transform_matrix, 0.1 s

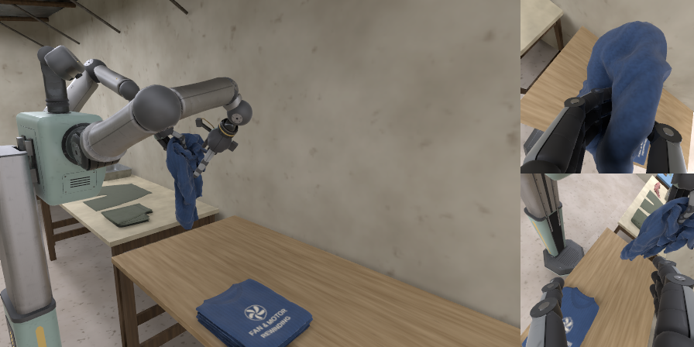R 383 -326 578, -7 70 -71, 77 49 41, 126, tips 0 -75 145, 23 74 147, 0 74 147, -23 74 147. L 511 33 557, 60 -8 -79, 35 -87 35, 12, tips 0 31 144, 23 3 145, 0 2 145, -23 5 144. Base. Camera -274 -1211 804, 71 67 -24, 69 -73 1
right matrix: -0.638 0.767 -0.066 0.383 0.518 0.491 0.700 -0.326 0.569 0.413 -0.711 0.578; gripper: 0.126; thumb: 0.000 -0.075 0.145; index: 0.023 0.074 0.147; middle: 0.000 0.074 0.147; ring: -0.023 0.074 0.147
left matrix: 0.716 0.352 0.603 0.511 0.490 -0.868 -0.075 0.033 0.497 0.350 -0.794 0.557; gripper: 0.012; thumb: 0.000 0.031 0.144; index: 0.023 0.003 0.145; middle: 0.000 0.002 0.145; ring: -0.023 0.005 0.144
base: 0.000 0.000 0.000

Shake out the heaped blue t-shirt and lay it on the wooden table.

right matrix: -0.563 0.826 -0.030 0.380 0.527 0.387 0.757 -0.326 0.636 0.411 -0.653 0.573
left matrix: 0.719 0.237 0.654 0.511 0.408 -0.905 -0.121 0.035 0.563 0.353 -0.747 0.586; gripper: 0.000; thumb: 0.000 0.001 0.132; index: 0.023 0.017 0.137; middle: 0.000 0.017 0.137; ring: -0.023 0.016 0.137
